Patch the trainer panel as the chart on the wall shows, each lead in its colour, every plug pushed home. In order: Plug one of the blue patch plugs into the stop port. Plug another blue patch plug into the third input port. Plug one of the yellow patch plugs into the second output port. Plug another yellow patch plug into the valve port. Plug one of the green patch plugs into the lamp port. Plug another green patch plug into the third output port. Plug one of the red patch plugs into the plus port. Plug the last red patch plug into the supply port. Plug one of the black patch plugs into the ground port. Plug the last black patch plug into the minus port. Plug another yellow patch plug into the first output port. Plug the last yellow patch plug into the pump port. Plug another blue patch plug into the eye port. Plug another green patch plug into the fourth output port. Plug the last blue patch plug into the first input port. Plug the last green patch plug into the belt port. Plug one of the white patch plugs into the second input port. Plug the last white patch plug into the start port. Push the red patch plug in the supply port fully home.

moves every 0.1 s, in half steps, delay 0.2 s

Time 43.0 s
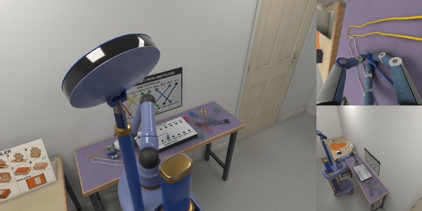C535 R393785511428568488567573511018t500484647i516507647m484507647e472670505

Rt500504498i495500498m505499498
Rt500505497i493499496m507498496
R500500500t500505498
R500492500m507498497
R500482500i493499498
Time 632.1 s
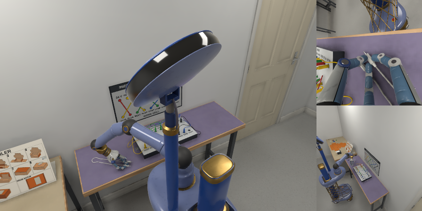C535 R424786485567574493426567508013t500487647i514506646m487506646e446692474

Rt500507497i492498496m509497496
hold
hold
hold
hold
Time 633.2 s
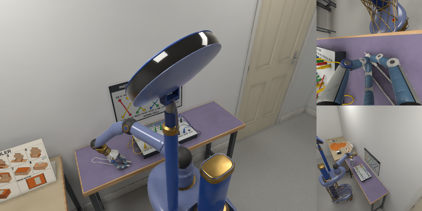C535 R424783485567574493426567508003t500494644i511504645m490504645e447690474

R500454500t500495502
R500482500m500501500
hold
hold
R478510522499512494500t500498500i502501500m498501500
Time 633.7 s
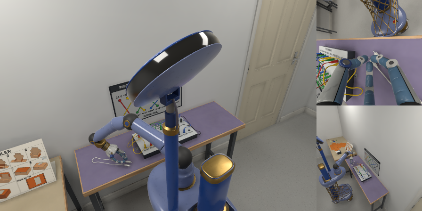C535 R424772485567574493426567508008t500488647i510506647m490506647e449682474

R456520547497524490500t500492500i507503500m493503500
R457526553496528488500t500491500i508504500m492504500
R475518535498520492500
R490508512i504502500m496502500
hold
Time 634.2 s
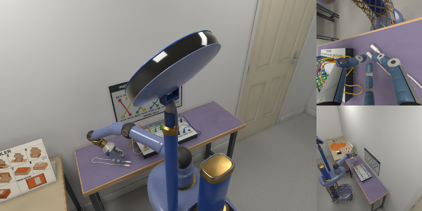C535 R417775492569570482432571516018t500482647i515509647m486508647e444702473

hold
hold
hold
R521508501500498500500e504444513
R541518502501496502500
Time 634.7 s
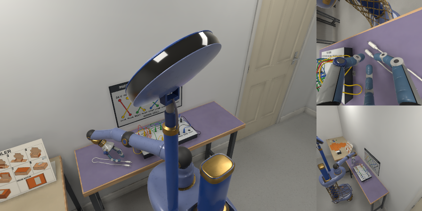C535 R416776493569569479434572519026t500479647i518511647m482510647e443713470

R548528503
R536538500501498502500
R522538500501498502500
R512530501
R504516500
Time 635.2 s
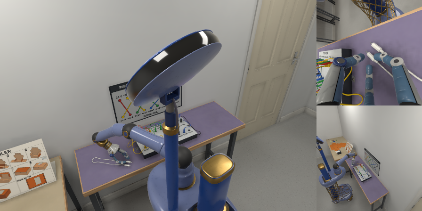C535 R425783493570569482433572518026t500479647i519511647m482510647e445700475

Ri500501500
hold
Ri500503501m500503501
Ri500504501
Rm500504501
Ri500505501
hold
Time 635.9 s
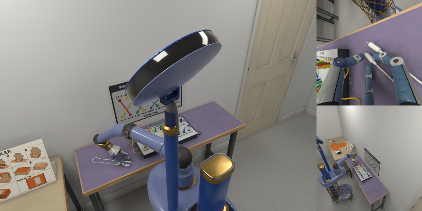C535 R425785494569570482432571518025t500479647i518508646m482509646e446701475

Rt500503500i497502501m502502501
R503504496498502496500t500505500i495500501m504500501
R504504494496504493500t500505500
R504506496t500505500i495499500m505499500
Rt500505500i495499500m505499500
R504506498t500501499i498500499m502501499
Rt500504498i493497497m506498497
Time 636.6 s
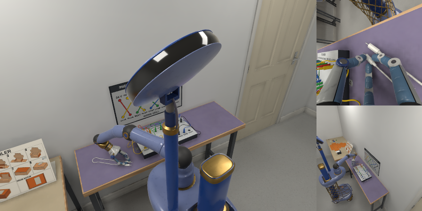C535 R426786493571568480435573518017t500484647i514507647m485507647e445703475

R502506499t500506497i491496496m509497496
hold
hold
hold
hold
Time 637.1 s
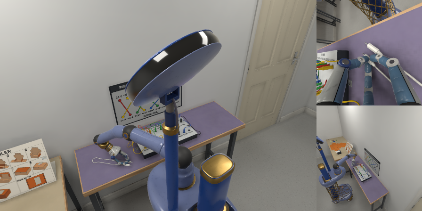C535 R426786493571568480435574518008t500490645i511504646m487504645e445704475

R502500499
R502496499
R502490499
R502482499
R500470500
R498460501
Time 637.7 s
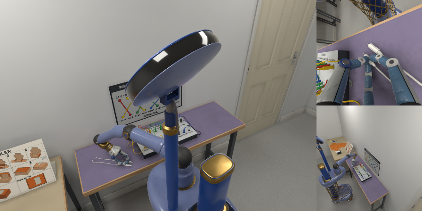C535 R426785493571568480435574518006t500492644i511503646m487504646e446703475

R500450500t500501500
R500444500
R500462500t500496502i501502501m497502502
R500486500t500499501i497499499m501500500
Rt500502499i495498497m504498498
